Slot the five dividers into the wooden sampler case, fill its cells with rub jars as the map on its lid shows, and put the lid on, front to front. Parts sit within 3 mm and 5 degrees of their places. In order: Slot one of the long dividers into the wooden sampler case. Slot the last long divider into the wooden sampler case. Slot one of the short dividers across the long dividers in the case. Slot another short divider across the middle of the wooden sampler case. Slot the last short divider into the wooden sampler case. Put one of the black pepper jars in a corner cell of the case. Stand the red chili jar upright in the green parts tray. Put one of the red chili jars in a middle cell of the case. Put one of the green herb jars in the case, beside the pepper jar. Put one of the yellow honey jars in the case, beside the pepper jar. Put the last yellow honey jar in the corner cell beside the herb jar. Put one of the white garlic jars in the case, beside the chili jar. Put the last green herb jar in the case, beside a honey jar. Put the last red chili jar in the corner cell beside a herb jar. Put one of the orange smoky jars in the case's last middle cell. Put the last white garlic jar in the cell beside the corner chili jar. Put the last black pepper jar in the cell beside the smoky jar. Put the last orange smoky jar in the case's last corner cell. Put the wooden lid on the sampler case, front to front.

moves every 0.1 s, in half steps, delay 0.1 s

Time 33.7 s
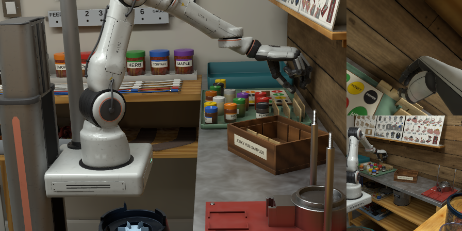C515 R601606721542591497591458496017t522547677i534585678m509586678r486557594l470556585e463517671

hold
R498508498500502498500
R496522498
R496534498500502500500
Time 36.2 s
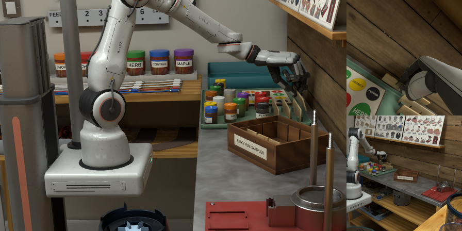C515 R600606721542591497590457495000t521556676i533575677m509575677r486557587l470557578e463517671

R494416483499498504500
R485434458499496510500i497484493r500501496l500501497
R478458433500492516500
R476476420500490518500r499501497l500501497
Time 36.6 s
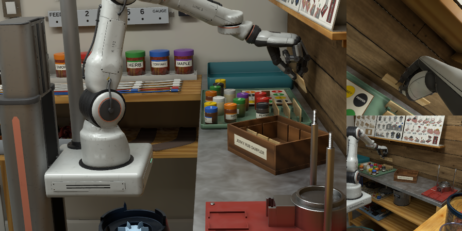C515 R598592713536593497593464498000t521556676i534575677m509576677r486558582l470558575e454514665

R476488420500490518500
R475496424500490518500r499502498l500501498
R474498422500490516500
R474498420500488516500
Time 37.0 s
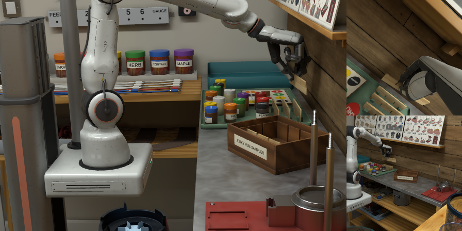C515 R592591696525597500597475505000t521556676i534575677m509576677r486559580l469559572e448513660

R472498418500488516500r500502499
R471498414500488514500
R467498407500488512500
R466498403501488508500
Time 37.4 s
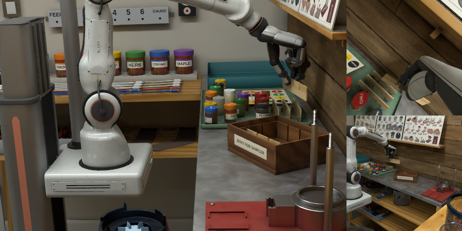C515 R586591677515599502598485514000t521556676i534575677m509576677r486561579l469559572e443512658

R464498401501486504500
R464500399500486502500
R462500398500488498500
R462500398503488492500
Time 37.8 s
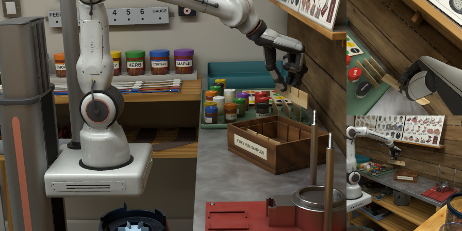C515 R578591655515599504596484524000t521556676i534575677m509576677r486561579l469559572e438512658

R460502398503486488500
R460502400504486484500
R460504400504488480500
R462504400507488479500
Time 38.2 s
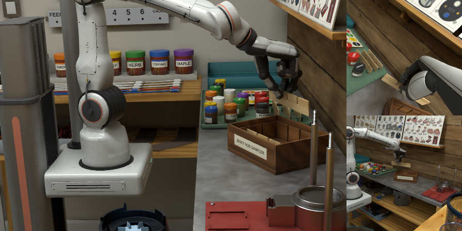C515 R571591633528596510590471532000t521556676i534575677m509576677r486561579l469559572e437512659

R464506403506488481500
R467508413504490482500
R473512430504490486500
R480520449503492490500
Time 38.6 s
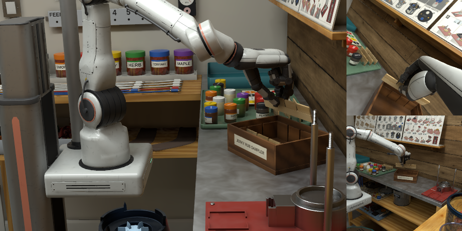C515 R565591616540590515582457537000t521556676i534575677m509576677r486561579l469559572e441512656

R488526468502496496500
R493524489
R498516500500498502500
R498508502
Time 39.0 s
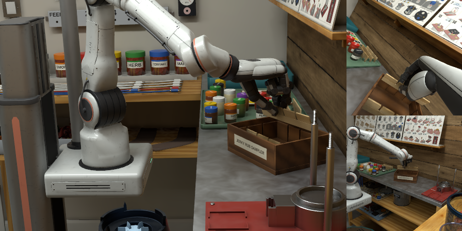C515 R563596610543588518580453539000t521556676i534575677m509576677r486561579l469559572e446513650

hold
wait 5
R500500502
hold
R500500502
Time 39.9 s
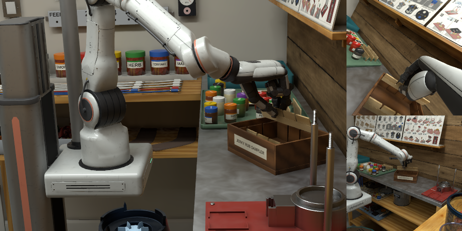C515 R563596611542589518580454539000t521556676i534575677m509576677r486561579l469559572e446513650

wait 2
R500502502500502500500
R498504502
R498508502498502498500
R498508500
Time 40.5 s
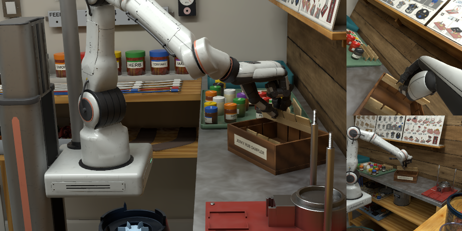C515 R563597611543589518580454538000t521556676i534575677m509576677r486561579l469559572e446513650

R498504502
R497502506
hold
R498502502
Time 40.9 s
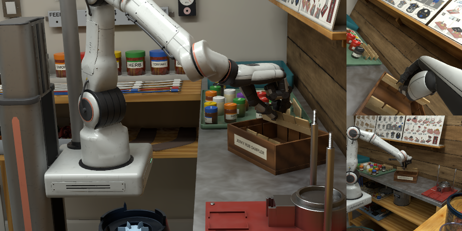C515 R563598611544588517580453538000t521556676i534575677m509576677r486561579l469559572e445513651

R498504500502500502500
R500506498506500503500
R500508498
R500512498
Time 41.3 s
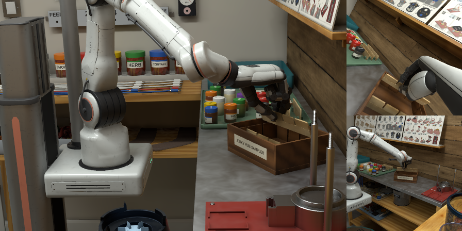C515 R563600611542589519580454537000t521556676i534575677m509576677r486561579l469559572e447513649

R500508500
Rt505531487i495483493
hold
hold
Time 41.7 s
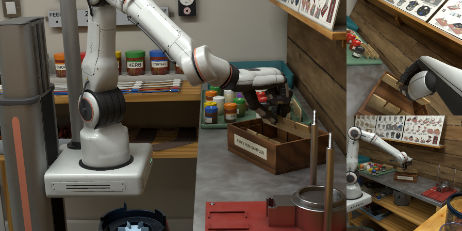C515 R563601611542589519580454537000t521556676i533575677m509575677r486561579l469559572e447513649

hold
R498502500502498500500
R498506500
R498506498
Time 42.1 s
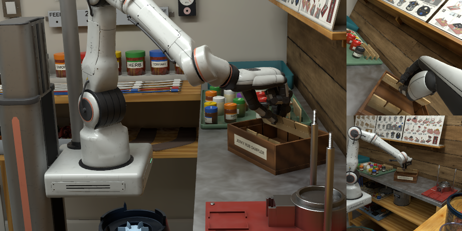C515 R563602611542589520580454537000t521556676i532575678m509575677r486561579l469559572e448513648

R498504500
R496504499500502500500
R494504499500502502500
R496504499498498504500
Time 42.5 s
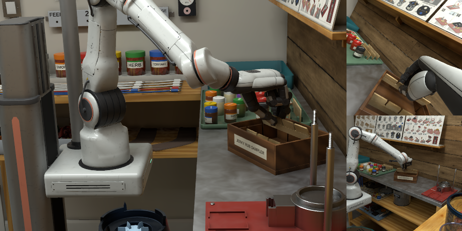C515 R562602611542588520580453536000t521556676i532575678m509575677r486561579l469559572e448513648

R500502500495496507500
R506502503494498515500
R509502505491504521500
R513502508489502523500
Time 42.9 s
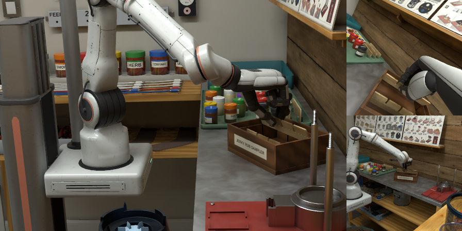C515 R562602611535592518584461539000t521556676i532575678m509575676r486561579l469559572e448513649

R515504508487498523500
R509506505492498515500
Rt504531487m499488494
hold
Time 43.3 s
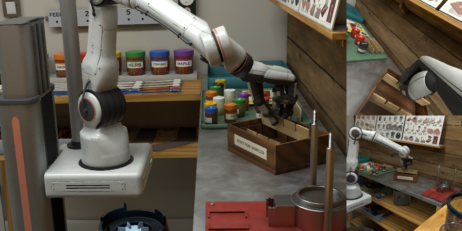C515 R564602611522597511588475541000t521556676i532575678m509575676r486561579l469559572e449513649

hold
hold
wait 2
R502506502498498504500
R504504502495496507500
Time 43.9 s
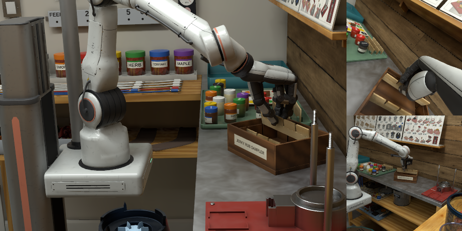C515 R564602611522597511588475541000t521556676i532575678m510575677r486561579l469559572e449513649

hold
R498506500498496502500
hold
R496506499500496500500
